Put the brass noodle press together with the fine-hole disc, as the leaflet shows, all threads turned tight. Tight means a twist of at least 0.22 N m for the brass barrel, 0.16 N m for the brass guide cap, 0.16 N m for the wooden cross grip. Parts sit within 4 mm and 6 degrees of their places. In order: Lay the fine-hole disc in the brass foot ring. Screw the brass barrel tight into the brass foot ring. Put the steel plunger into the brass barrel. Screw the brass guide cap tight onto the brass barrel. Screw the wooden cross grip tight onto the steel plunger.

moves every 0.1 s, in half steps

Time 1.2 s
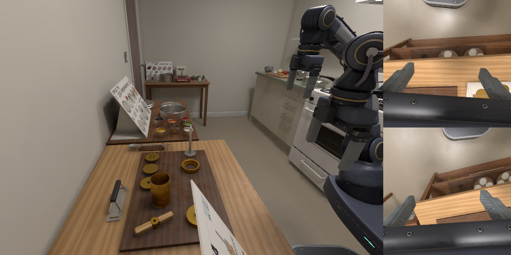C525 R596540415500600500500500400110e664514437 L584560347500600500500500400110e649515306

R502498500 L502498500
B504499504
B514498516
B528496531
B542495545
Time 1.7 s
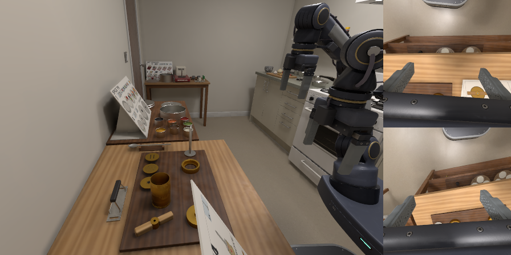C525 R585539410500600500506500400110e654514436 L577560341500600500507500400110e646515305

B552494554
B558494562
B561494565
B560494565
B555494559
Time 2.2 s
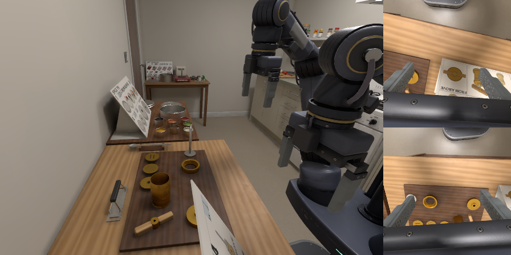C525 R545540386500600500528500404110e609514427 L553561317500600500529500404110e629515297

L506498499 B546494549
B534495537
B519497522
hold
hold
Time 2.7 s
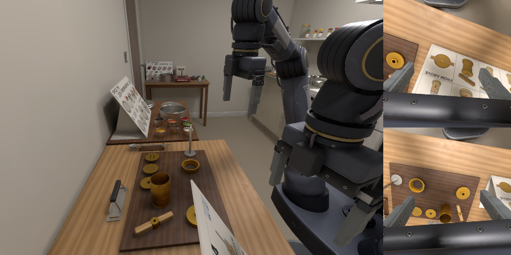C525 R532540373500600500537500407110e587514419 L546560306500600500538500407110e623515292

hold
hold
R484506504500494500496 L497498503503490503500
R472514511500488500494 L499496512508480509500
R453532518500486500500 L493502525513470512500
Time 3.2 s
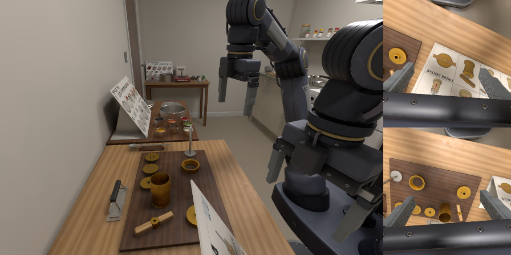C525 R528542375500600500542500409110e586514418 L546560308496600504546505411110e624514292

R440548520500484500500 L487510538516462515496
R426562524500484500500 L478522560522452517500
R421570527499484502495 L473532579528444517495
R419574528499486502500 L467542592533442516500
R419574526501486502500 L465546598535442515500
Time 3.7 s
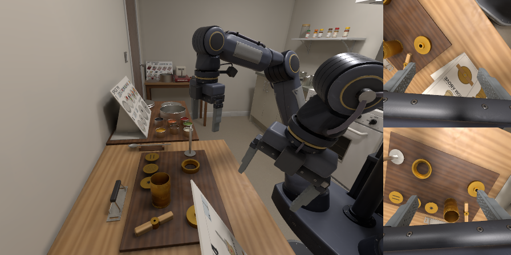C525 R508560382501600500555499416099e577517416 L538568326477595520578531446105e627513293

R417578526502486501500 L464550602538442513500
R420576524500486500495 L464550602539446509497
R419578526499486502500 L463552604541450508500
R421578527499486502500 L462552601542452506500
R424576526499486502500 L465550598544454505500
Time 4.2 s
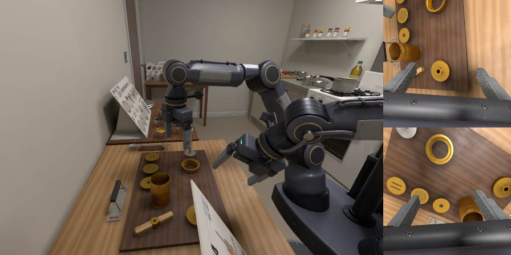C525 R486581389501600500565499424094e562525413 L528582353457583537589546501102e623513299

R422578525499486502496 L464552600547456503500
R424580524501486502500 L464554600549458502500
R427580522501486502497 L463554599550460500496
R432576520499486502500 L463552598553460497500
R438572519499486502497 L464552596557462496494
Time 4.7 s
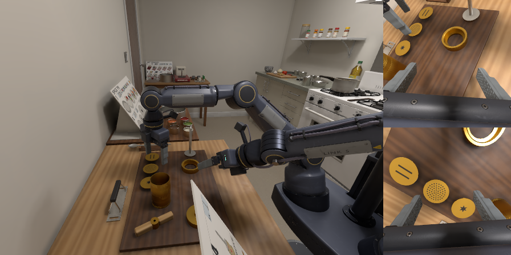C525 R468600394501600500574499432087e545541410 L518595377442565549580535548102e610518311

R457558512500488500500 L465548585557466496500
R475540507502490501500 L468542572556470493500
R491520504501494502500 L477530551550476494500
R500504500 L485516529537482496500e436558469
L494504513521492500500e466534482
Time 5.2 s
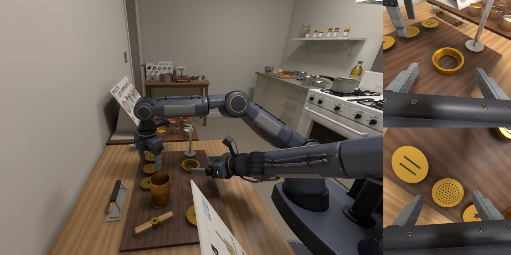C525 R461610397500600500579500438084e539550409 L511605394431544558564501577096e589533307

Le486516492
hold
L502498501500500500500
hold
L502498499
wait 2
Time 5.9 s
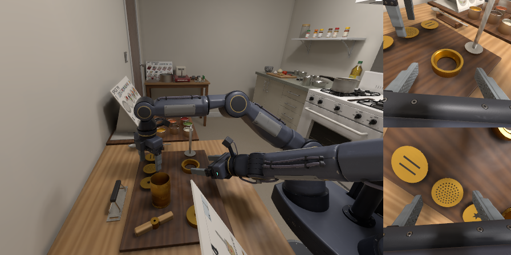C525 R461610397500600500578500438084e539550409 L510605394431543558564500577096e587535307

hold
R505496497 L505496497
hold
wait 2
R502508499500500500495
R502518501
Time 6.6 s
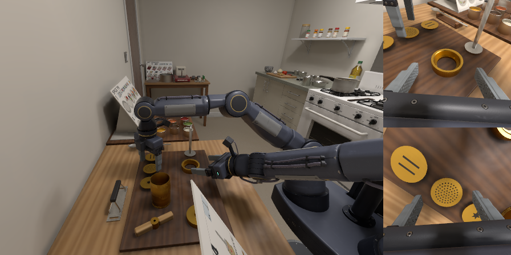C525 R461610396500600500578500438084e539549409 L511605394431542558564500576096e588535306

R502522501
R502516501500500500495
R504510499
R502504499500500500495
hold
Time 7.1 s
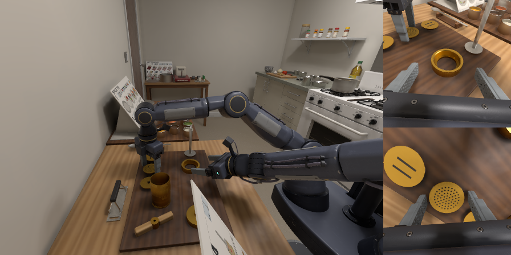C525 R461614396500600500578500438069e538550410 L511605394431542558564500576096e588535306

R502498501500500500495
hold
R502498499500500500495
R502498499
R504496499499500502495
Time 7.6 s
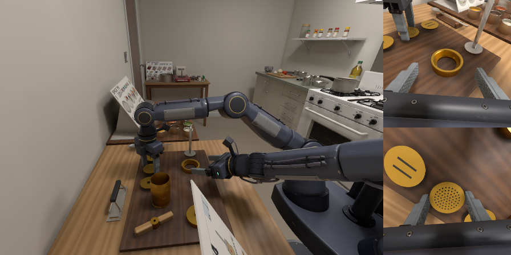C525 R461614396501600500578500438059e538551410 L511605394431542558564500576096e588535306

R506484500
R510470501500500500495
R527468502
R546470505500500500504
R574472509
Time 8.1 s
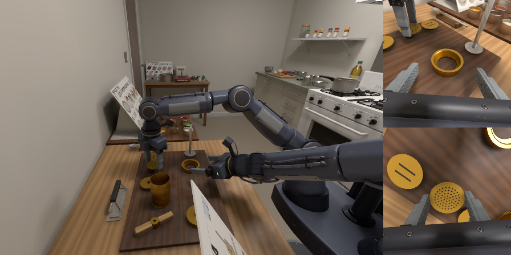C525 R466609397500600500578500438058e543543412 L511605394431542558564500576096e588535306

R595474511
R609480513
R613486514
R600496513
R582506512
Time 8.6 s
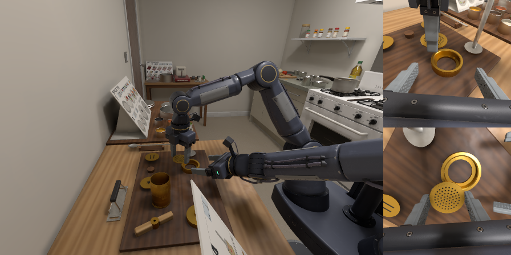C525 R490605401499600500578500438058e565525421 L511605394431542558564500576096e588535306

R556514508
R534516504
R516510501
hold
hold
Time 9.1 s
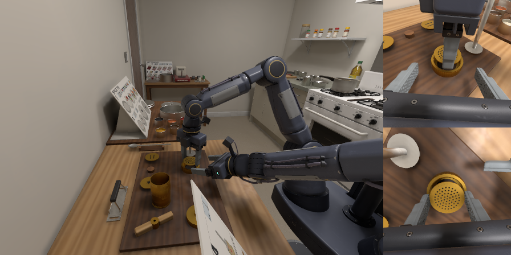C525 R500608402500600500578500438058e571522423 L511605394431542558564500576096e588535306

R502498499
hold
R502504499
R502510499
R502514501
R502514501502500501510
R502508501502500501509
